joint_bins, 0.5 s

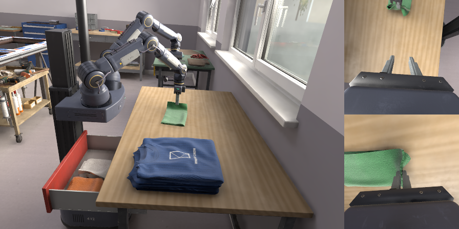R joints -37 74 -6 62 -16 60 -129, 512 112 851, -1 -7 -100, 12 99 -7, 5. L joints 2 38 -46 72 30 84 -137, 486 397 1011, -1 -42 -91, -100 2 0, 40. Torso joints 541. Base. Camera 424 -1348 1421, 4 91 -41, 100 -1 7

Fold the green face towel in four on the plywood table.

145 90 139 170 132 101 114 0 128 128 128 128 128 128 128 93 128 128 128 128
